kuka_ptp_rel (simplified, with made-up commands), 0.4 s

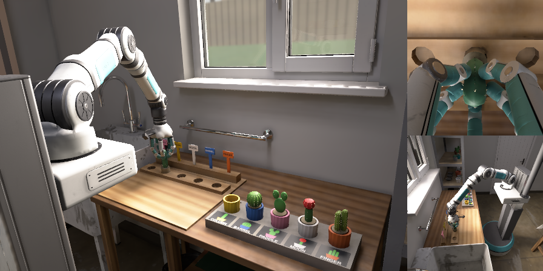R joints -26 63 69 0 47 -10, 652 289 883, 0 0 -100, 81 58 0, 27, tips 0 -22 147, 20 -6 148, 12 17 148, -13 17 147, -20 -6 148. Torso joints 792. Base. Camera -286 -651 1383, 76 57 -31, 58 -81 -7

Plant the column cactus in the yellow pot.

PTP_REL {A1 0.20, A2 -3.16, A3 1.92, A4 -0.01, A5 1.22, A6 -0.19}
GRIP(9.7)
SET_thumb({thumb_x 0.0, thumb_y 4.9, thumb_z -1.9})
SET_index({index_x -5.8, index_y 2.2, index_z -3.3})
SET_middle({middle_x -4.0, middle_y -4.9, middle_z -3.2})
SET_ring({ring_x 4.3, ring_y -4.7, ring_z -3.0})
SET_little({little_x 6.5, little_y 1.3, little_z -3.3})
